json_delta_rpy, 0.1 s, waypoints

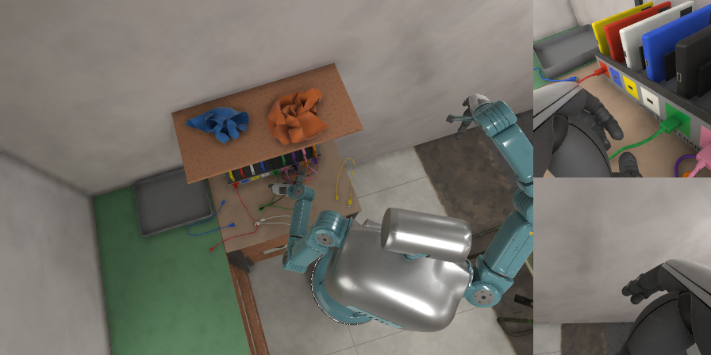R 472 -23 654, 0 0 -100, 100 0 0, 96, tips 15 -12 123, 21 106 124, 4 106 125. L 248 525 47, 41 22 -89, 43 -90 -2, 9, tips 18 -30 106, 18 -65 108, 6 -43 74. Base. Camera -202 248 1653, 27 21 -94, 39 -92 -9

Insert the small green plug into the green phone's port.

{"right": {"position": {"x": -0.1, "y": 0.1, "z": 0.0}, "rotation": {"roll": 0.1, "pitch": -0.2, "yaw": 0.0}}, "left": {"position": {"x": -14.1, "y": -20.0, "z": 3.5}, "rotation": {"roll": 0.0, "pitch": -0.5, "yaw": -15.9}, "grip": 0.03, "thumb": {"thumb_x": 0.5, "thumb_y": -2.4, "thumb_z": -1.0}, "index": {"index_x": 0.4, "index_y": 2.8, "index_z": -1.1}, "middle": {"middle_x": -0.1, "middle_y": -0.2, "middle_z": 0.4}}, "base": {"forward": 0.4, "left": 0.3, "turn_left": -0.1}}
